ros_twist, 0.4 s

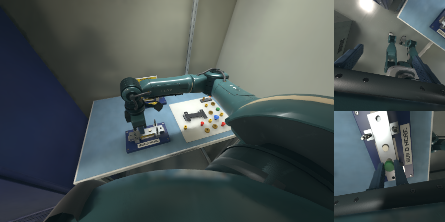R 399 -117 68, 0 0 -100, -95 30 0, 21. L 300 217 337, 0 0 -100, 0 -100 0, 110. Base. Head -34 46. Camera 96 -46 478, 58 -40 -71, -57 -82 0

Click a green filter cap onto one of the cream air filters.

right_twist: {linear: {x: 0.001, y: -0.001, z: -0.022}, angular: {x: 0.00, y: 0.00, z: 0.00}}
right_gripper: {position: 0.000}
left_twist: {linear: {x: 0.000, y: 0.000, z: 0.000}, angular: {x: 0.00, y: 0.00, z: 0.00}}
left_gripper: {position: 0.110}
cmd_vel: {linear: {x: 0.000, y: 0.000}, angular: {z: 0.000}}
head: {pan: 0.00, tilt: 0.00}
